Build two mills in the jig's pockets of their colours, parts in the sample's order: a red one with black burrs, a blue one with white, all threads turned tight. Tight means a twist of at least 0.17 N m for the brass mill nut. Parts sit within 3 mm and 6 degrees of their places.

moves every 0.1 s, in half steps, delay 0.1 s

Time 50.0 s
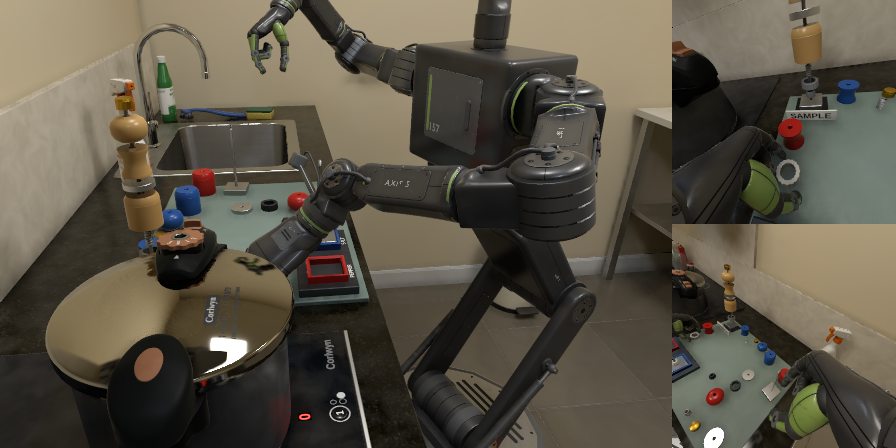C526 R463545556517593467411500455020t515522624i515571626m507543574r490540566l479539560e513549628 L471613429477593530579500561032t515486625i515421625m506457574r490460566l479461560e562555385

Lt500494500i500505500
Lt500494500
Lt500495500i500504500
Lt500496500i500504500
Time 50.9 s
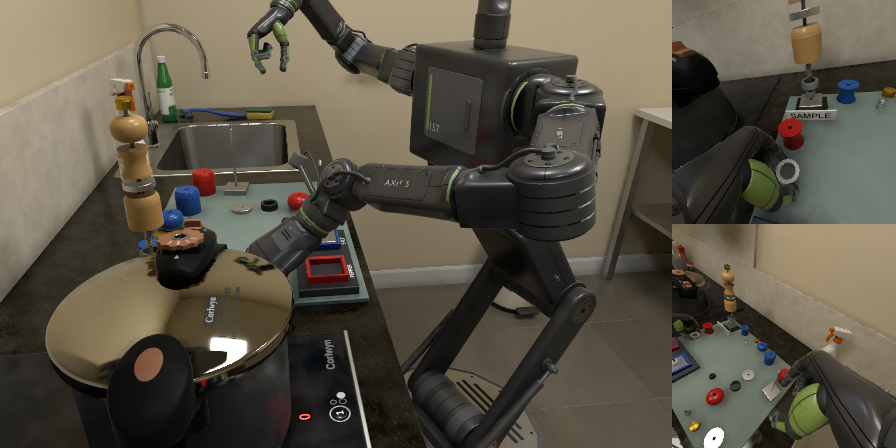C526 R463545556517593467411500455020t515522624i515571626m507543574r490540566l479539560e513549628 L471613429477593530579500561018t515475624i515427625m506457574r490460566l479461559e562555385

Lm500500497r500500497
L503482499t502479494i503523494m500500497r500500497l501499497e501484498
L504464500t502478494m500500497r500500497
L511448510500506500500m500500497r500500497l500500498
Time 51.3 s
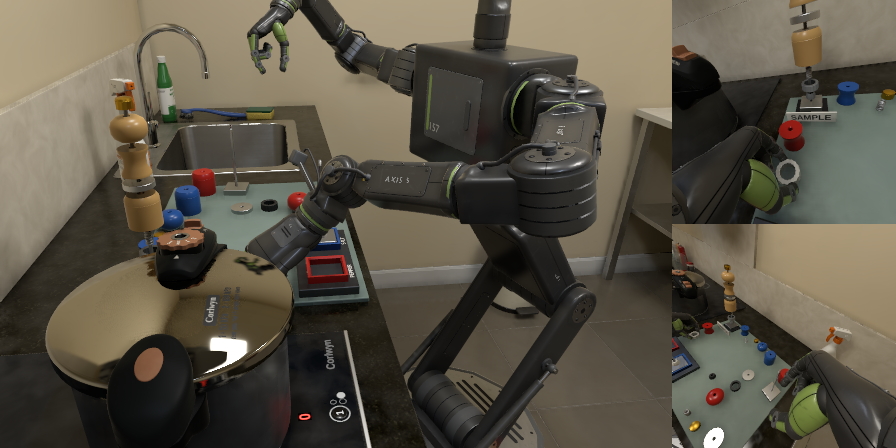C526 R463545556517593467411500455020t515522624i515571626m507543574r490540566l479539560e513549628 L471610429477593530579500561017t515475624i515429625m506457569r490460562l479460555e562553385

L518438521500516500500m500500497r500500497l500500498
L524436528500524500500
L527442530500530500500i503522493m500500497r500499498l500499498
L528446533500534500500e518466496
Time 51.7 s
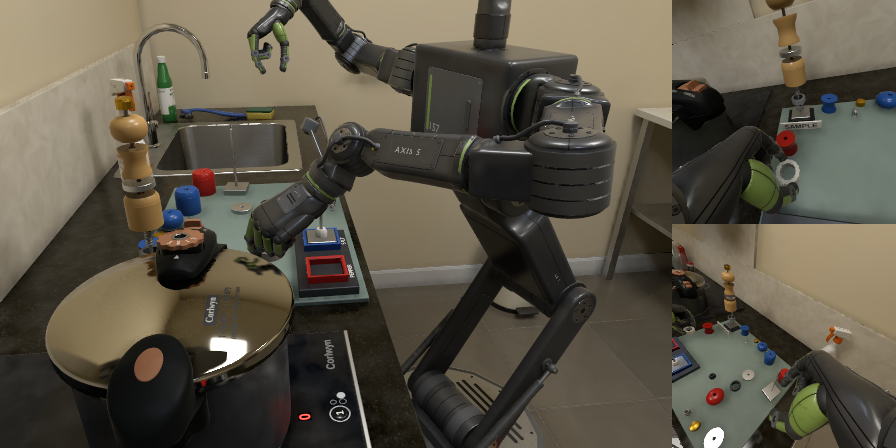C526 R463545556517593467411500455020t515522624i515571626m507543574r490540566l479539560e513549628 L475598434482593532587500550017t515475624i515429625m506457566r491460558l479460553e565547384

L528448533500534500500
L528450533500534500500m500499498r499499499l500499499
L529448535500534500500
L529448535500534500500
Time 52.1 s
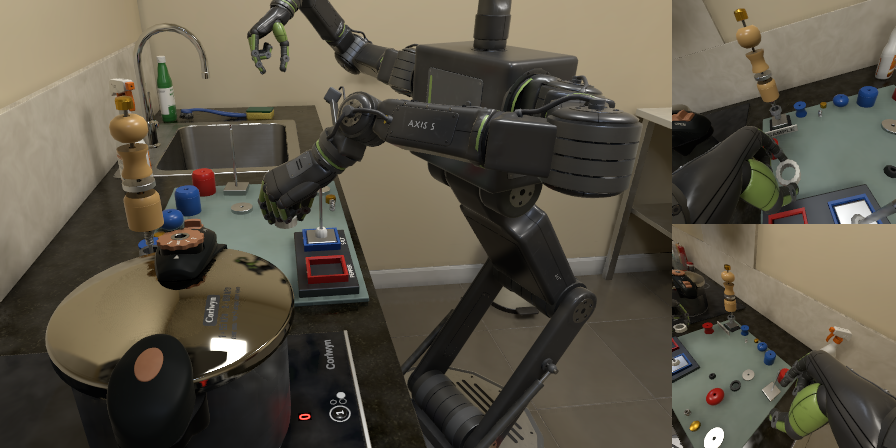C526 R463545556517593467411500455020t515522624i515571626m507543574r490540566l479539560e513549628 L482586443492593536597500523018t515475624i515430625m506456563r490459557l478459551e570540383

L529448535500534500500m500499500r500499499
L530450534501534498500
L529450535500532500500
L531450536500528500500
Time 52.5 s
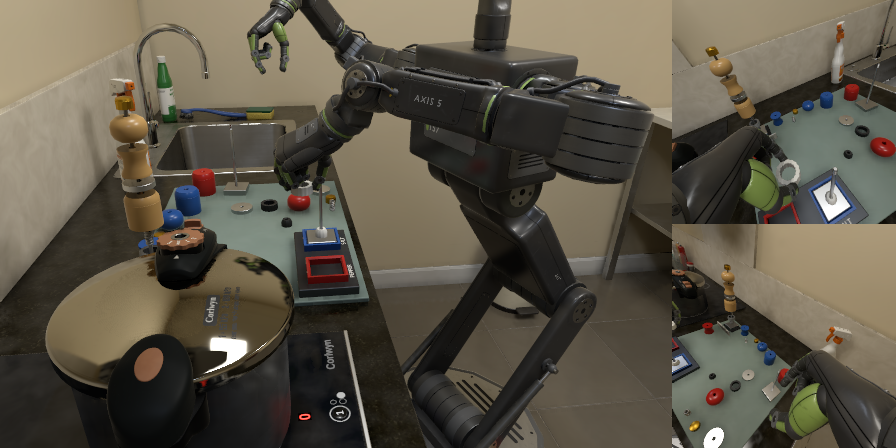C526 R463545556517593467411500455020t515522624i515571626m507543574r490540566l479539560e513549628 L487576450500593537600499500018t515475624i515430625m506455563r490458556l478458551e570537383

L530452534500520500500e497476505
L525462526500512500500
L519472519
L511486508
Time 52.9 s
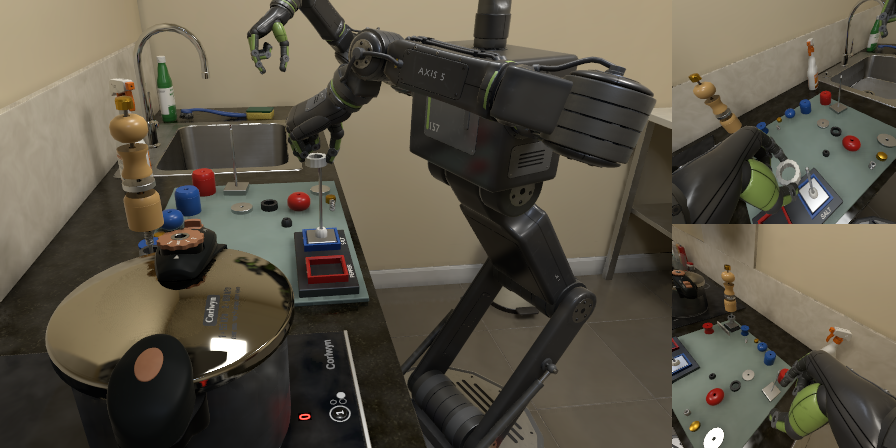C526 R463545556517593467411500455020t515522624i515571626m507543574r490540566l479539560e513549628 L493566457505593536599500487018t515475624i515430625m506455563r490458556l478458551e570532384

hold
L503498499
hold
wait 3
L503498508502500501500
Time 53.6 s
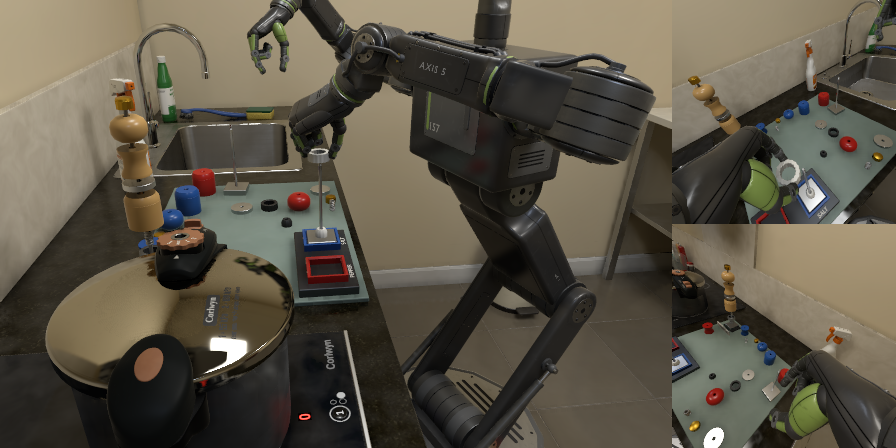C526 R463545556517593467411500455020t515522624i515571626m507543574r490540566l479539560e513549628 L493566458505593536599499487018t515475624i515430625m506455563r490458556l478458551e570532384

L503498520
L504498522
L503498520
L503500515
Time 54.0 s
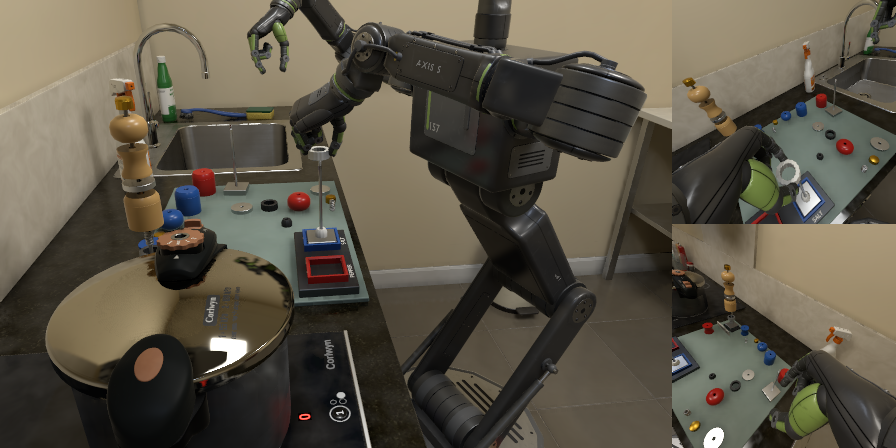C526 R463545556517593467411500455020t515522624i515571626m507543574r490540566l479539560e513549628 L493566462505593537599500487018t515475624i515430625m506455563r490458556l478458551e567531385

L503500511
L504502505
L503508499
L503524499
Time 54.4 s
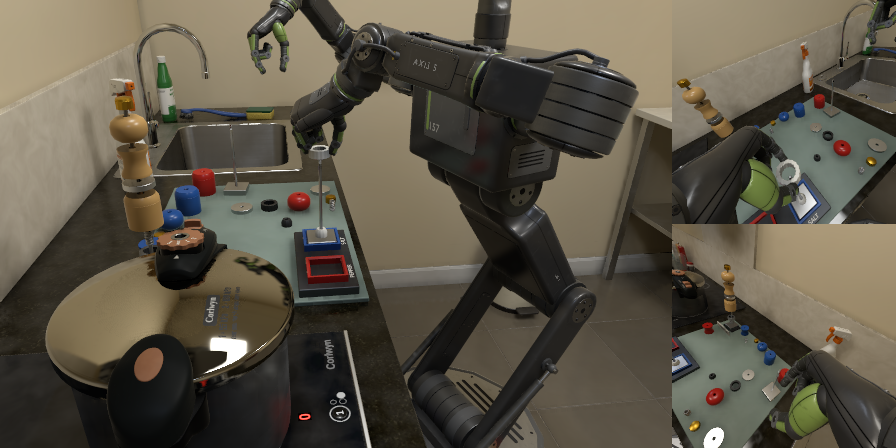C526 R463545556517593467411500455020t515522624i515571626m507543574r490540566l479539560e513549628 L493567464505593536599500487018t515475624i515430625m506455563r490458556l478458551e566531386

L503542499
L503562499e498524495
L503576499e499530493
L503580499e497540494
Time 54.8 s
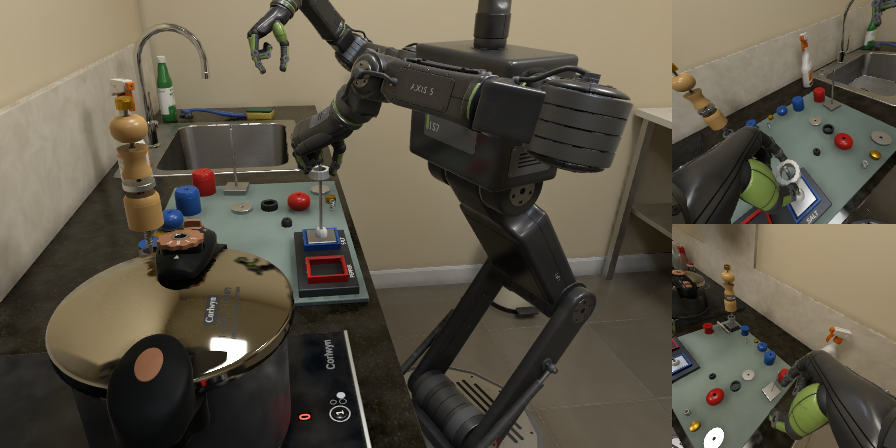C526 R463545556517593467411500455020t515522624i515571626m507543574r490540566l479539560e513549628 L493580464505593537599500487018t515475624i515430625m506455563r490458556l478458551e565536385

L503582499e492542498
L501576498e495538497
L503570499e493538501
L503554499e496532500
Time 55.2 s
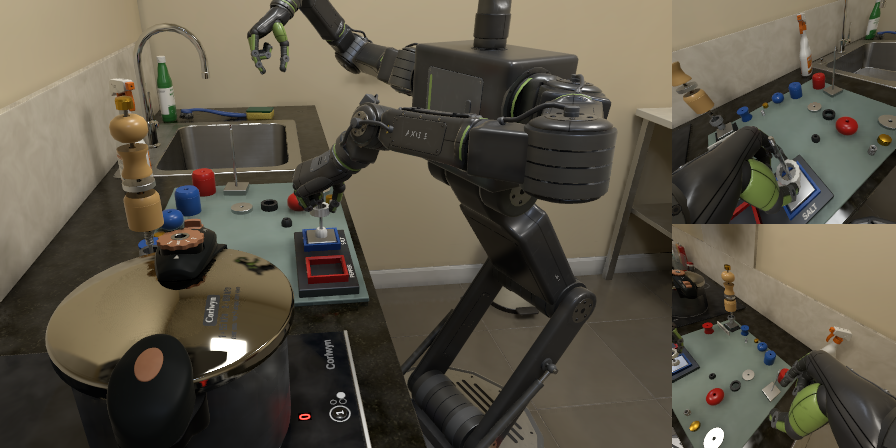C526 R463545556517593467411500455020t515522624i515571626m507543574r490540566l479539560e513549628 L493598464505593537599500487018t515475624i515430625m506455563r490458556l478458551e564545384

L503538499e499526497
L504528497e501516498
L503522499
L503512499
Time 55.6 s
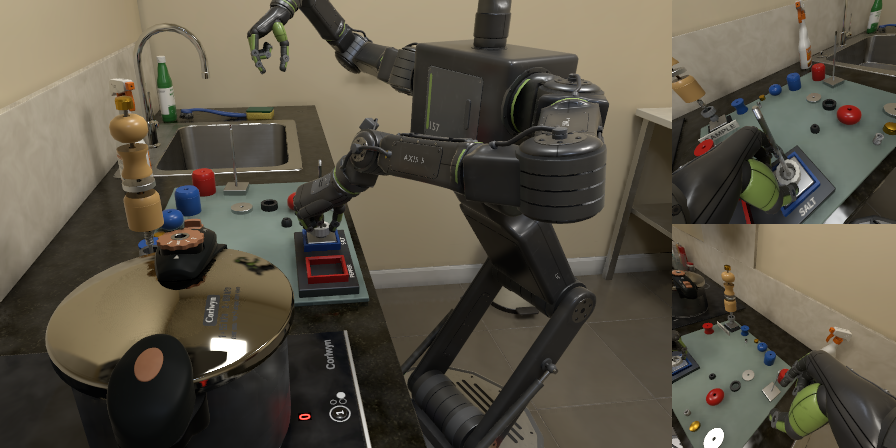C526 R463545556517593467411500455020t515522624i515571626m507543574r490540566l479539560e513548628 L493605464505593537599500487018t515475624i515430625m506455563r490458556l478458551e564549384

hold
hold
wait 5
L505498498
hold
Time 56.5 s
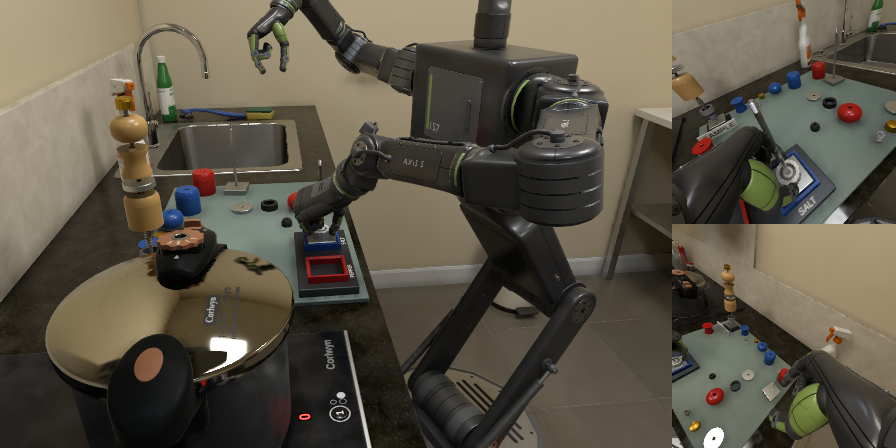C526 R463545556517593467411500455020t515522624i515571626m507543574r490540566l479539560e513549628 L493606464505593537599500487018t515475624i515430625m506455563r490458556l478458551e564550384

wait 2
Lt500488498i501511498
Lt500499500i500501500
Lt500502500i500498500
Lt500504500i500496500
Lt500509500i500492500m500501503r500501502l500501501
Lm500501507r500503503l501503503
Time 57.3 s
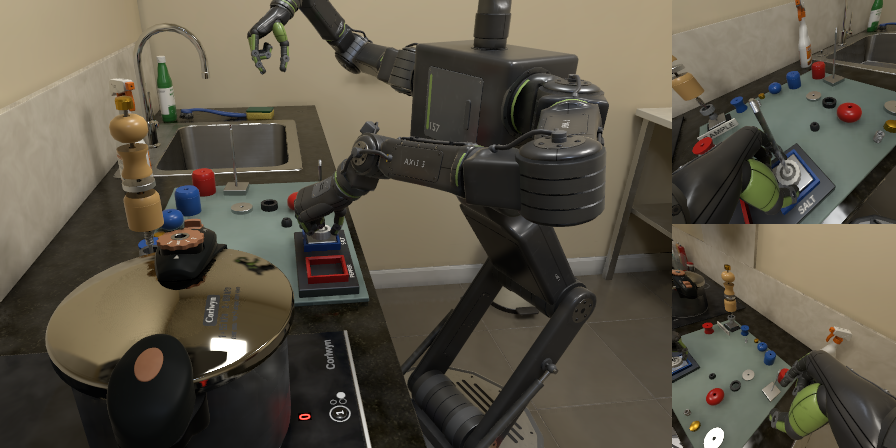C526 R463545556517593467411500455020t515522624i515571626m507543574r490540566l479539560e513549628 L493606464505593536599500487024t515479625i515426625m506455563r490458556l478458551e564550384

Lt500505500i500497500m500502507r500501506l500502505
Lt500501500m500500506r500500504l500501504
Lm500500504r500501503
L503496499m500500503r500500502l501500502
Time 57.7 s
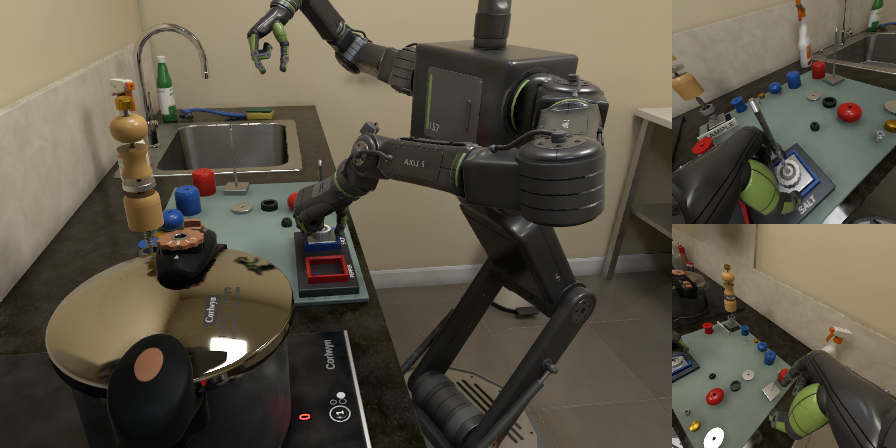C526 R463545556517593467411500455020t515522624i515571626m507543574r490540566l479539560e513549628 L493606464505593537599500487032t515486625i515421625m506457571r490460562l478461556e564550384

L503484495m500500502r500500502
L502468488r500500502l501500502
L500446478r500500502l500500502
L498424470
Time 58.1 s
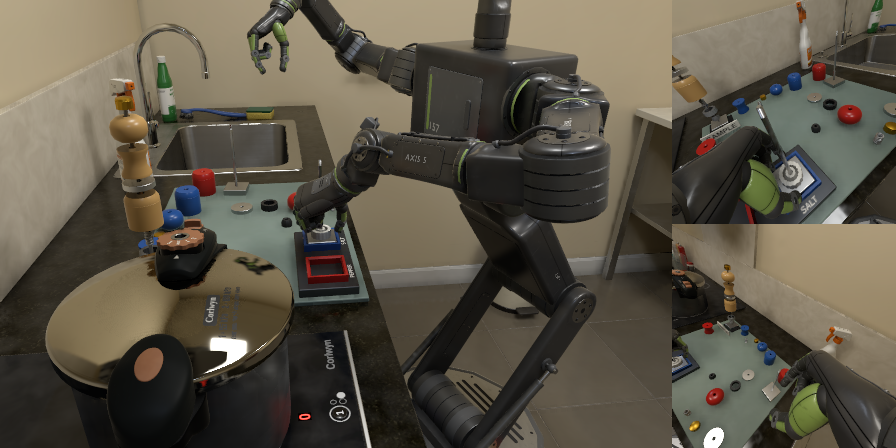C526 R463545556517593467411500455020t515522624i515571626m507543574r490540566l479539560e513549628 L493602463505593537599500487032t515485625i515421625m506456574r490460564l479461558e565548384

L498408465500498500500r500499501
L500402466e527452496
L501406480500498500500e518454500
L503412499e504460505
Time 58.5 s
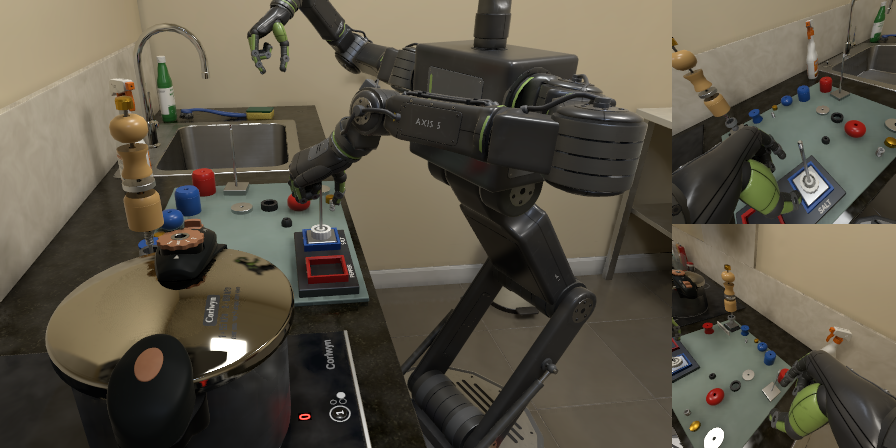C526 R463545556517593467411500455020t515522624i515571626m507543574r490540566l479539560e513549628 L492581455504593537599500488032t515485625i515421625m506456574r490460566l479461559e571536383

L507430526500498500500e487464511
L508448554e469462520
L510468580500498500500e455462526
L513486595502496501500e443464536
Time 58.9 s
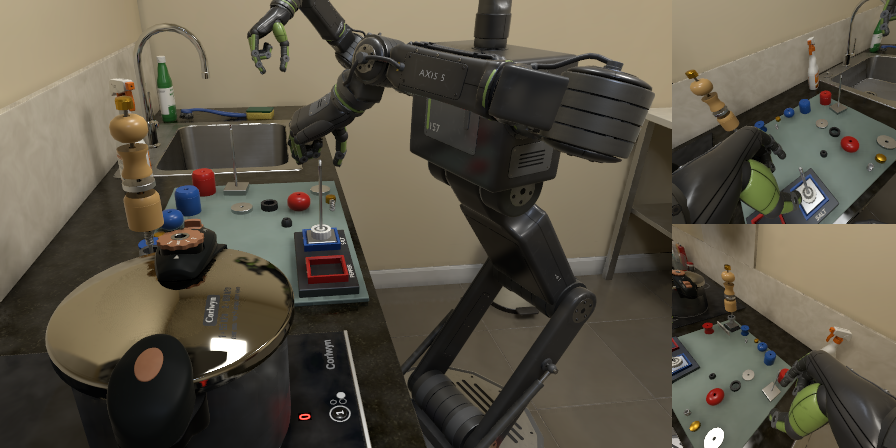C526 R463545556517593467411500455020t515522624i515571626m507543574r490540566l479539560e513549628 L493568463504593537600500490032t515485625i515421625m506456574r490460566l479461559e565528387

L514498602502496501500e435468543
L516502603e430468552
L516510599500498500500e429472558
L515524596500496500500e427478566
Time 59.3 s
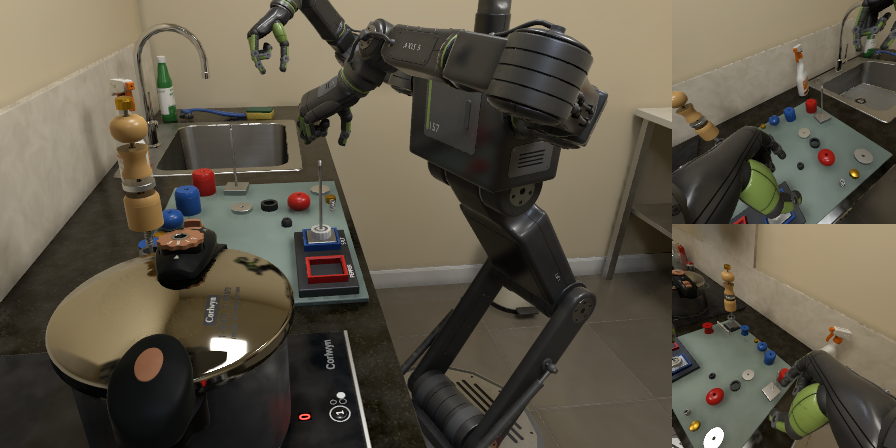C526 R463545556517593467411500455020t515522624i515571626m507543574r490540566l479539560e513549628 L496567486503593537600500492032t515485625i515421625m506456574r490460566l479461559e550521398

L513544583e430496565
L511566569502496501500e433518555
L509582548e442540542
L506592523e455558526
